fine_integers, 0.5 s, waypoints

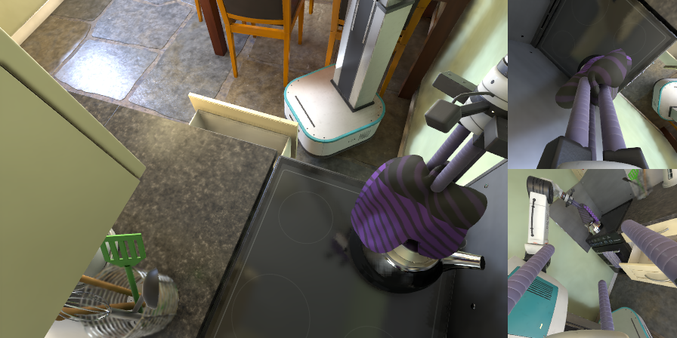R 423 -89 1195, 10 99 -7, 99 -9 14, 116. L 431 817 1234, 33 20 -92, 16 -97 -16, 16. Camera 700 884 1633, -7 -43 -90, -92 37 -11
42283,-8931,119469,-12704,-13232,-13514,11600,43082,81702,123361,-29083,-1937,-5122,1619

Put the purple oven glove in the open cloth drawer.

42301,-8960,119443,-12703,-13232,-13526,11600,48024,71552,127194,-30308,1474,-6143,819
